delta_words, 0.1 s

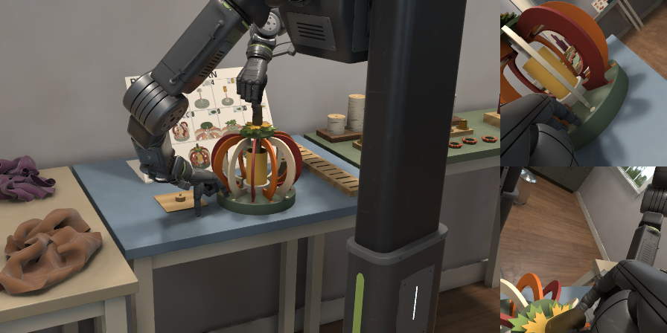R 21 424 1568, 0 100 -1, -33 0 -94, 9, tips 11 23 104, 13 52 106, 6 37 63, -8 34 56, -18 33 51. L -85 648 1481, 22 96 18, -74 28 -61, 53, tips 13 4 105, 13 -87 104, 5 -36 62, -8 -33 56, -18 -33 50. Base. Camera 1472, 0 35 94, 100 -1 0

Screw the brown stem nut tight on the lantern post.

R down 1 away 1 tipaway 0 open 5t503495500i499504500m500500500r500500500l500500500 L left 1 down 8 near 2 tipnear 1 tipleft 1 close 14t499504499i502515503m500499500r500500500l500500500 B500500500
